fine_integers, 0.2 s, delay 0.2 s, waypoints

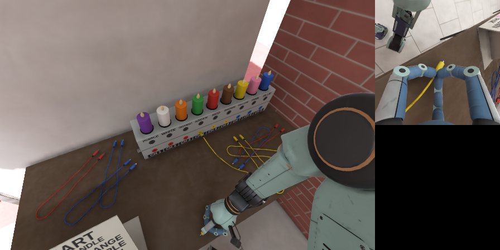R 126 216 27, -54 26 -80, 1 95 30, 4, tips 0 -11 132, 7 4 131, -9 7 131. Base. Head 30 51. Camera 39 248 714, 54 32 -78, 51 -86 0
12555,21581,2692,1069,-25464,-3952,440,0,-1106,13180,735,380,13067,-884,698,13117,0,0,0,5301,8901

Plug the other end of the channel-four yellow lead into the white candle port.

12555,21581,5292,1067,-25447,-3952,0,0,-411,12770,62,7,12673,-181,-34,12650,-34,2,0,5301,8901
